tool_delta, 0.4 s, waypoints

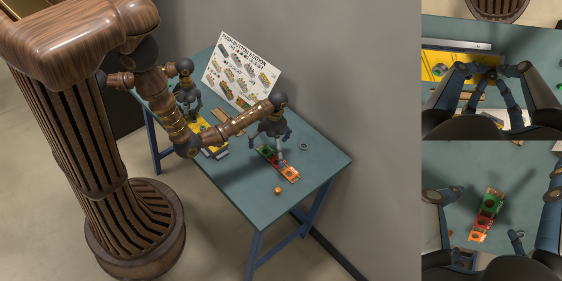R 282 1373 1086, 0 100 1, 96 0 27, 141, tips 0 -85 179, 145 0 159, 0 76 179, -146 0 157. L -105 1375 1286, -1 100 0, -100 -1 3, 36, tips 0 28 179, 28 0 179, 0 -28 179, -28 0 179. Base. Camera 1458, 1 78 62, 100 -1 0

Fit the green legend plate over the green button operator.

R500500500500500500470t500514500i501500499m500481500r499500500 L499499508501500460499t500500500i500500500m500500500r499501500 B500500500
